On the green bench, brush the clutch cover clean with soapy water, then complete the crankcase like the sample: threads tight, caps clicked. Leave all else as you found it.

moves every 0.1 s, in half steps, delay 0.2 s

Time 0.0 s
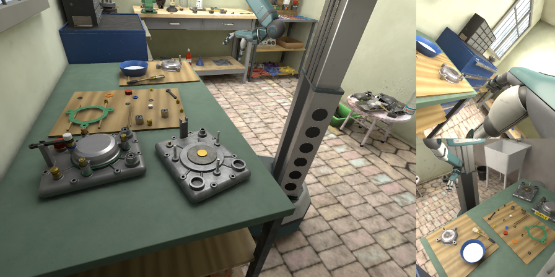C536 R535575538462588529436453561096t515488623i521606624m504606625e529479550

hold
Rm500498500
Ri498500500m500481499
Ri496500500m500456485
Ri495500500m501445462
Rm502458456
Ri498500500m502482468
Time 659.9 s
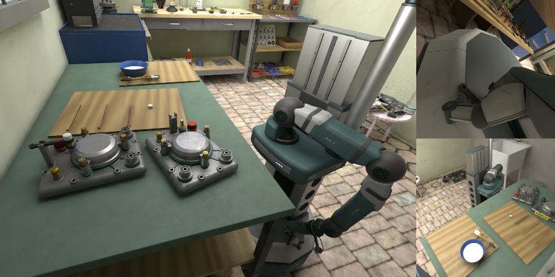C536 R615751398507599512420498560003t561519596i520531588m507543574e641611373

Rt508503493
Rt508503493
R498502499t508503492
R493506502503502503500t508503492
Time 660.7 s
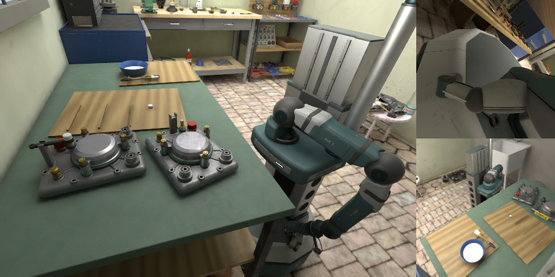C536 R614752398506599514421496561000t583526578i520531587m507543574e640613372

hold
Rt482495517i500522516
Rt460491528i497541520
Rt438493528
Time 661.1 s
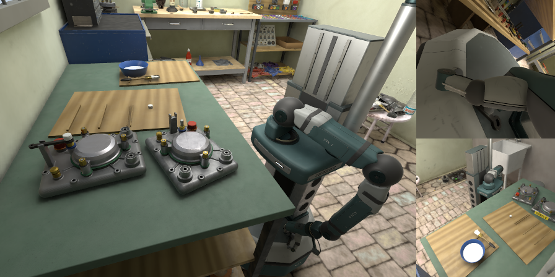C536 R613753398505599515421495561000t585528576i520532588m507543574e639614372

Rt451497515i496524507
Rt466500506i498509501
Rt482500501
Rt488500500i500501500
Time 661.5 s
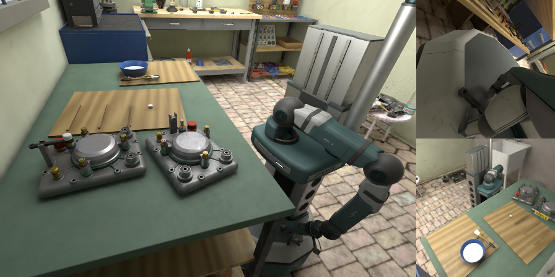C536 R614752398505599514421495562022t527520606i517572608m507543574e639613372

Rt490500500
hold
Rt497499501
hold
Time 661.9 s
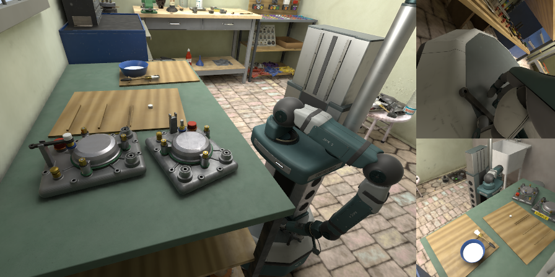C536 R613752398505599515421495561022t511521606i517574607m507543574e639613372

Rt506510501i501489500
R503502499t507510500
R503502497t508509500i501493500
R500500500t504502499i500498498m500500499
Rt503507497i502493496m500500497
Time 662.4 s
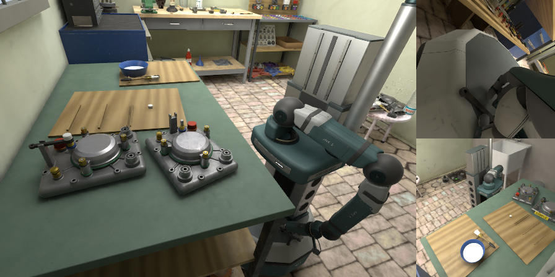C536 R614752398505599515421495561013t513527606i517566608m507543574e639613372

Rt502513494i502487493
Rt502513494i502488494m500500497
Rt502511495i502490496m500500497
Rm500500497
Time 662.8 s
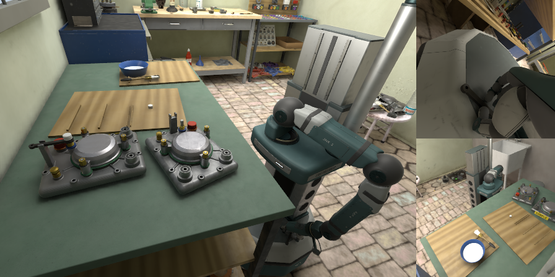C536 R614752398505599515421495561001t518535604i519558604m507543572e639613372

Rt501507497i501492498m500500497
Rt501507497m500500497
Rt501509496i501490496m500500497
Rt501511496m500500497
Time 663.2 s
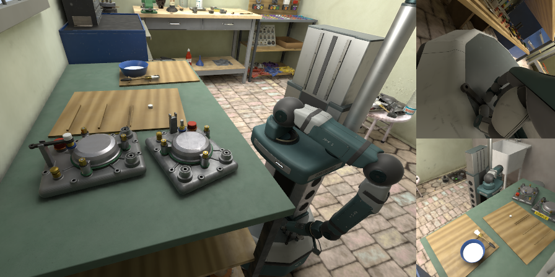C536 R614752398505599515421495561000t518536604i519558605m507543568e639613372

Rt501511495i502489495m500500497
hold
Rm500501499
hold
